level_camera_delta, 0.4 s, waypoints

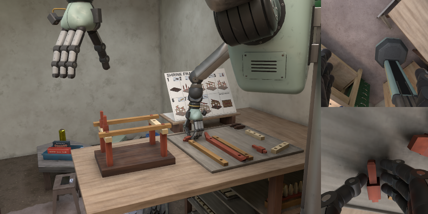R 151 530 1486, -10 99 -10, 70 0 -71, 20, tips 0 -20 145, 23 17 147, 0 18 147, -23 17 147. L -181 73 713, 0 100 0, 46 0 89, 126, tips 0 76 145, 23 -74 147, 0 -74 147, -23 -74 147. Base. Camera 559, -1 24 97, 100 3 0

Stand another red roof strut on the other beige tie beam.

R500500500500500500487t500506501i500491500m500492500r500491500 L500500500500500500500 B500500500
